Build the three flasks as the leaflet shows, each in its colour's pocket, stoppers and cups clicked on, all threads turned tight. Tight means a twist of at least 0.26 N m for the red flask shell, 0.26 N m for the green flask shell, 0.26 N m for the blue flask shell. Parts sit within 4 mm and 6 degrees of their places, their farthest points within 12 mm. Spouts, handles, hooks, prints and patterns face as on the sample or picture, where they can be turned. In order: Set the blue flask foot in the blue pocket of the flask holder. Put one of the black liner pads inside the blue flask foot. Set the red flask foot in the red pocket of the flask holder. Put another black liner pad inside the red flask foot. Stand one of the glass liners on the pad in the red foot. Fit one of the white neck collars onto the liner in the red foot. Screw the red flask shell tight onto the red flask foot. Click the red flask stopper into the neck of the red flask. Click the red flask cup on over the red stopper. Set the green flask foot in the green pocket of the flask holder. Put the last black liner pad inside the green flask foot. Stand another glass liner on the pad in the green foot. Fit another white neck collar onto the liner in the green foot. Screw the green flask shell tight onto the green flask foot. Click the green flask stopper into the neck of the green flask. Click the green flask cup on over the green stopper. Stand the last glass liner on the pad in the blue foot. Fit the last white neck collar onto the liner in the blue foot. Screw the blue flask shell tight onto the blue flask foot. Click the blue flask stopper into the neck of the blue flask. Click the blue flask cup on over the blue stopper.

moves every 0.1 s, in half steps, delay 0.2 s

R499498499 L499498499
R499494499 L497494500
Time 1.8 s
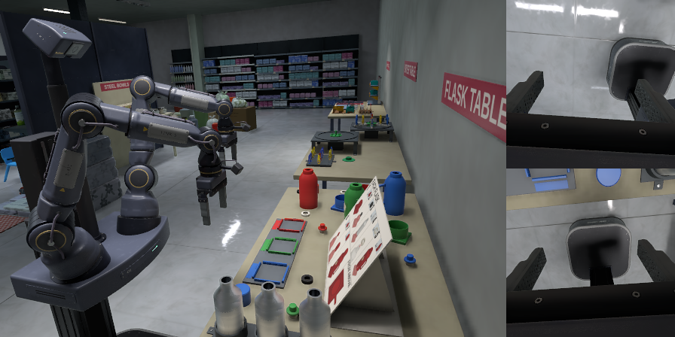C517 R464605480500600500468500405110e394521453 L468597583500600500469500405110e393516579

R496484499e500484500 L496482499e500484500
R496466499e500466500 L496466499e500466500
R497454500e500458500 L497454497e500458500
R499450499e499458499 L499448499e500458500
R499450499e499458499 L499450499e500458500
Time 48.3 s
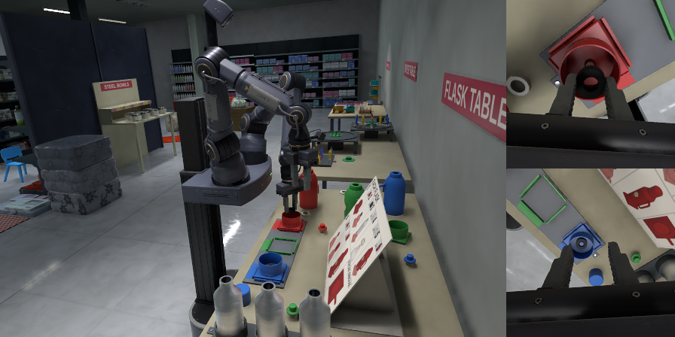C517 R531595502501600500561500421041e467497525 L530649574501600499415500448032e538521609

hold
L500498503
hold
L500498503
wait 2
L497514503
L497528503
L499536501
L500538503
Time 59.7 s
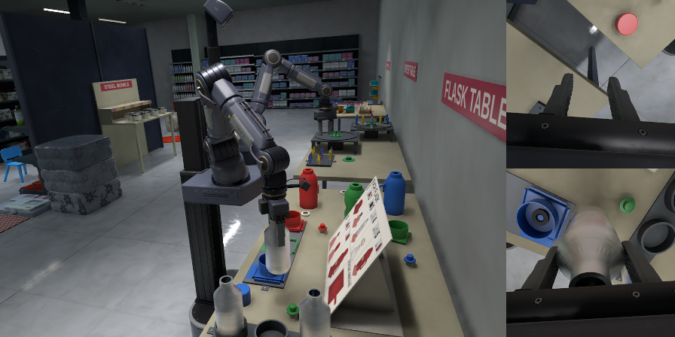C517 R509618469500600499521500402072e469507511 L590595689500600500404500471040e523497692

R518494610
R518496607
R520498609
R520498606
R520498606
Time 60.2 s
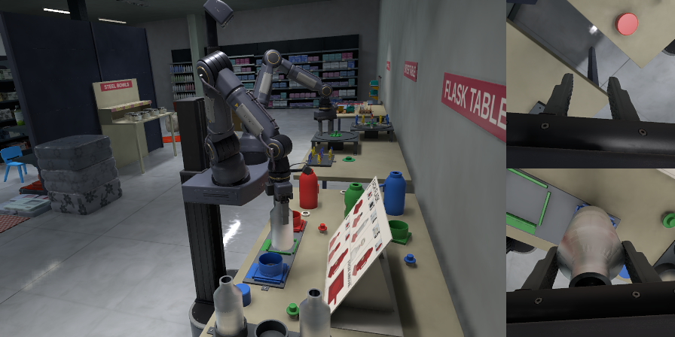C517 R515617499500600500521500402072e469499521 L590595689500600500404500471040e523497692

R520500606
R518500607
R520498606
R518498604
R518500607e538502504
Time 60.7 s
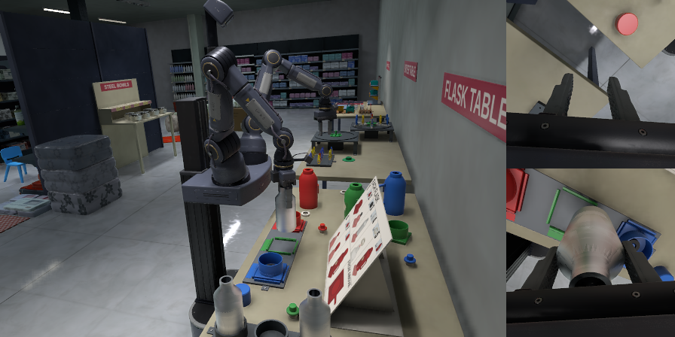C517 R521618528500600500522500402072e473497526 L590595689500600500404500471040e523497692

R518500607e547506504
R518498604 L497500500
R520498606
R520500606
R517510592
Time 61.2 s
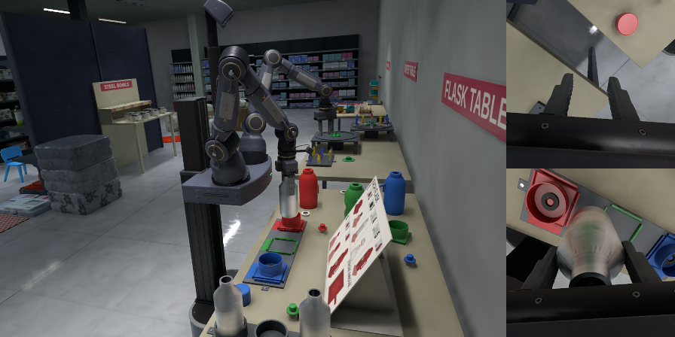C517 R527618558500600499522500402072e487498530 L590595689500600500404500471040e523496692

R512522576
R508538547
R502548521
R500536506
R497520500
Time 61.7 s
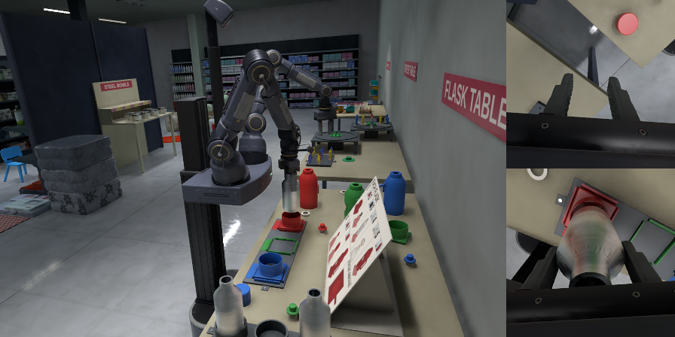C517 R530626574500600500522500402072e505502538 L590596689500600500404500471040e523496692

R499506499
hold
hold
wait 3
R497500497
hold
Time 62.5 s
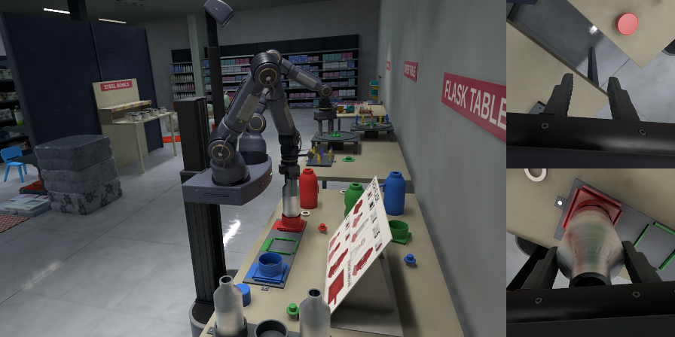C517 R530629575500600500522500402072e508504539 L590595689500600500404500471040e523496692

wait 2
R496500499
R496506499
R496510499
R497510500
R497508500
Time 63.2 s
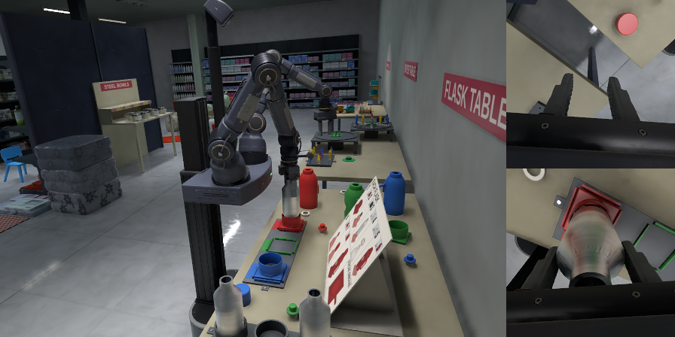C517 R530630574500600500521500402072e510504540 L590595689500600500404500471040e523496692

R497508500
R499510499
R499510499
R497510500
R497510500
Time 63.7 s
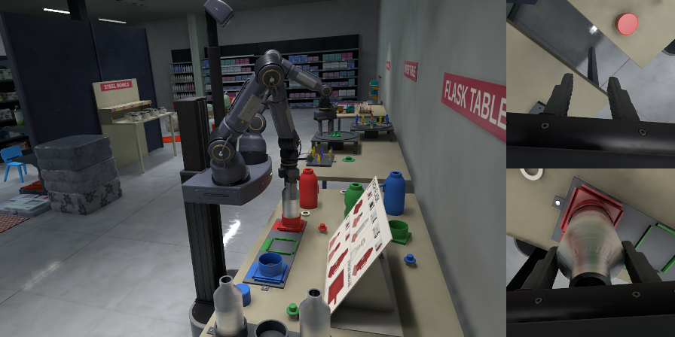C517 R530633574500600500521500402072e512506541 L590596689500600500404500471040e523496692

R497506500
hold
hold
R499500499500500500512
hold
hold
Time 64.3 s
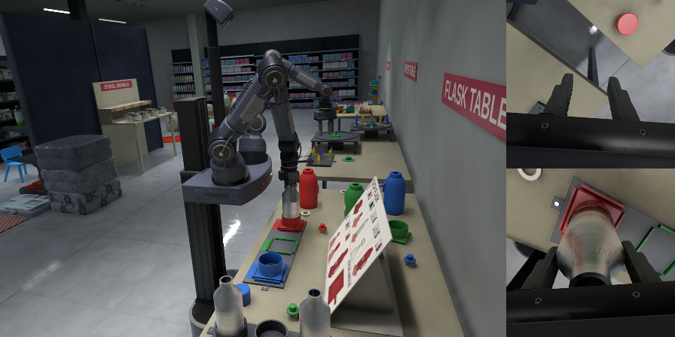C517 R530635574500600500522500402072e514507543 L590595689500600500404500471040e523496692

hold
hold
hold
R497492500
R497480500
R499454499
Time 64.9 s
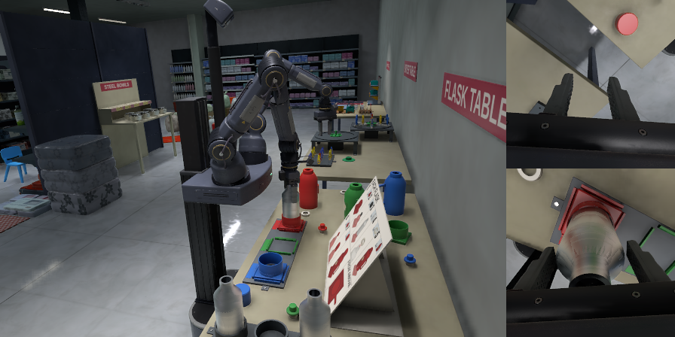C517 R530635574500600500522500402084e514506542 L590596689500600500404500471040e523496692

R499426499
R497408500
R500402503
R507412515500496500500
R517432531500492500500
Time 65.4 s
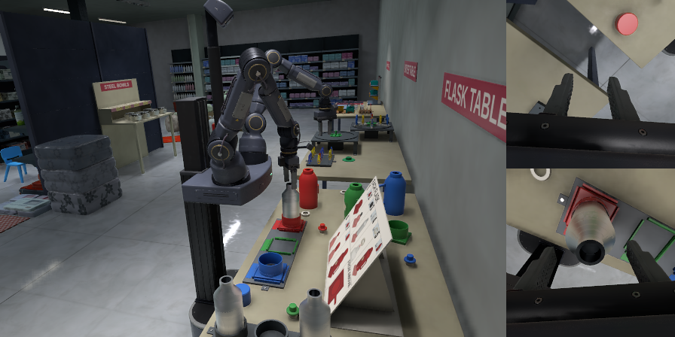C517 R530615574500600500521500402084e494498536 L590595689500600500404500471040e523496692

R532466551500486500500
R543502564500482500500e572522520
R543538564500484500500
R536566558500486500500
R527584546500488500500
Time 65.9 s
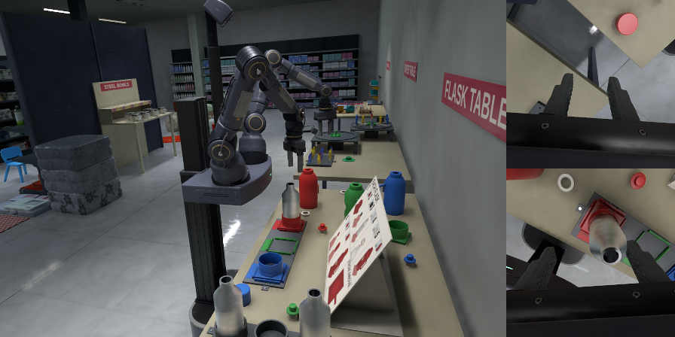C517 R539609588500600500533500406084e503500541 L590596689500600500404500471040e523496692

R520592534501490499500
R519598529501492499500
R519598527501494499500
R516600524501494499500
R512598522501494499500e560570550
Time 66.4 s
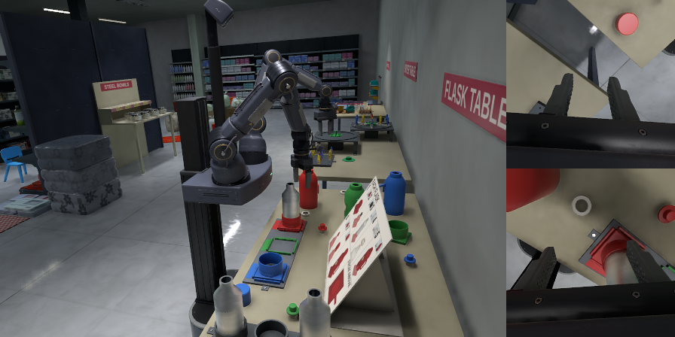C517 R546635598500600500542500409084e527514554 L590596689500600500404500471040e523496692

R510590518501494499500e550568546
R507580513e539560543
R504550507499498499500e523538528
R501526504
R499508501
